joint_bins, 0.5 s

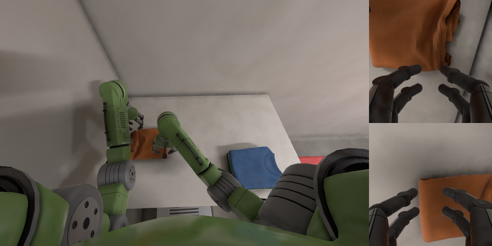R joints -40 -17 54 79 61 -138 7, 364 89 75, 0 18 -98, 1 98 18, 39, tips 18 -28 147, 18 28 147, -18 28 147, -18 -28 147. L joints 7 -14 70 60 114 156 20, 489 245 121, 0 -1 -100, -7 100 -1, 28, tips 18 22 147, 18 -22 147, -18 -21 146, -18 22 146. Torso joints 693. Base. Head -3 58. Camera 101 -3 745, 53 -3 -85, -5 -100 0

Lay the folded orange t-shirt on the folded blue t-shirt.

126 129 124 125 120 127 127 80 128 128 128 128 128 128 128 128 128 128 128 128 128 128 128 128 128 128 128 56 128 128 128 128 128 128 128 128 128 128 128 128 128 128 128 128 128 128
